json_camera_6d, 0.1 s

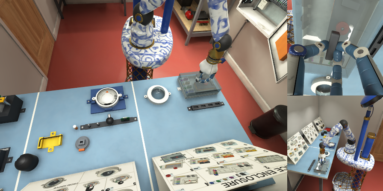R 331 -88 818, -1 55 83, -7 83 -55, 8, tips 0 -21 146, 9 3 147, 0 6 141. Base. Camera 1542, 6 -55 -84
{"arm": {"position": [0.331, -0.088, 0.818], "rotation": [0.997, 0.068, -0.029, -0.073, 0.832, -0.550], "gripper": 0.008, "thumb": [0.000, -0.021, 0.146], "index": [0.009, 0.003, 0.147], "middle": [0.000, 0.006, 0.141]}, "base": [0.000, 0.000, 0.000]}

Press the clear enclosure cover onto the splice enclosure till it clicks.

{"arm": {"position": [0.331, -0.089, 0.817], "rotation": [0.997, 0.069, -0.028, -0.074, 0.833, -0.548], "gripper": 0.020, "thumb": [-0.001, 0.008, 0.128], "index": [-0.017, -0.017, 0.125], "middle": [0.019, -0.011, 0.123]}, "base": [0.000, 0.000, 0.000]}
